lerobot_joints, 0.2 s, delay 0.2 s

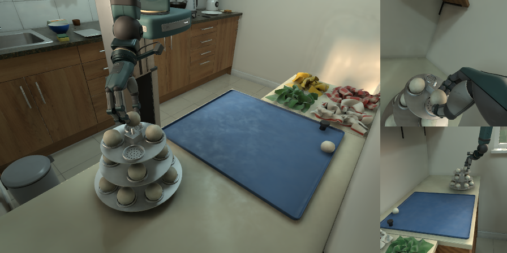R joints 61 40 127 -36 23, 338 -449 189, 33 -11 -94, 17 -97 17, 33, tips 15 20 124, 21 69 125, 4 67 125. Torso joints 827. Base. Camera 701 -770 494, -40 70 -59, 85 52 3
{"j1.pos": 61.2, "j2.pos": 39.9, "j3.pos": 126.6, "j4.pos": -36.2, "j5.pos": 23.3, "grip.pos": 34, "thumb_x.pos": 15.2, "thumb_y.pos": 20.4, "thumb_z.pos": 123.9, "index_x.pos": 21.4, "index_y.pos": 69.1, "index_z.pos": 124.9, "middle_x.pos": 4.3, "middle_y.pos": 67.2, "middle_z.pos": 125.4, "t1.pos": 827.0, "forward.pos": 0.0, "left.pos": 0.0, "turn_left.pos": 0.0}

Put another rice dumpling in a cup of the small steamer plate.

{"j1.pos": 61.2, "j2.pos": 42.0, "j3.pos": 125.9, "j4.pos": -37.7, "j5.pos": 23.3, "grip.pos": 31, "thumb_x.pos": 15.7, "thumb_y.pos": 21.9, "thumb_z.pos": 123.9, "index_x.pos": 21.3, "index_y.pos": 67.4, "index_z.pos": 124.7, "middle_x.pos": 4.3, "middle_y.pos": 67.3, "middle_z.pos": 125.0, "t1.pos": 827.1, "forward.pos": 0.0, "left.pos": 0.0, "turn_left.pos": 0.0}
